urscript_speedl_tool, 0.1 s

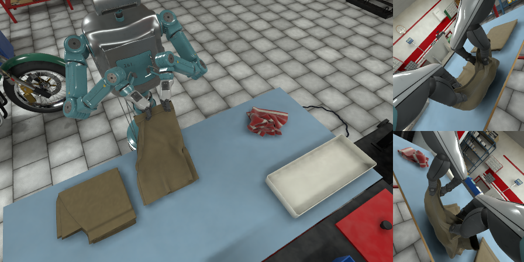R -244 755 645, 8 100 -7, 78 -10 -61, 1, tips 16 34 125, 21 50 126, 4 50 125. L -158 755 691, 1 99 -11, -7 11 99, 0, tips 15 -35 125, 21 -50 126, 4 -50 125. Base. Camera 956, -2 81 59, 100 2 0

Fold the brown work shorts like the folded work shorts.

speedl(in_tool([0.000, 0.000, 0.000, 0.00, 0.00, 0.00]), a=5) # right
rq_move(255) # right
set_thumb([0.000, 0.000, 0.000]) # right
set_index([0.000, 0.000, 0.000]) # right
set_middle([0.000, 0.000, 0.000]) # right
speedl(in_tool([0.000, 0.000, 0.000, 0.00, 0.00, 0.00]), a=5) # left
rq_move(255) # left
set_thumb([0.000, 0.000, 0.000]) # left
set_index([0.000, 0.000, 0.000]) # left
set_middle([0.000, 0.000, 0.000]) # left
set_base([0.000, 0.000, 0.00])
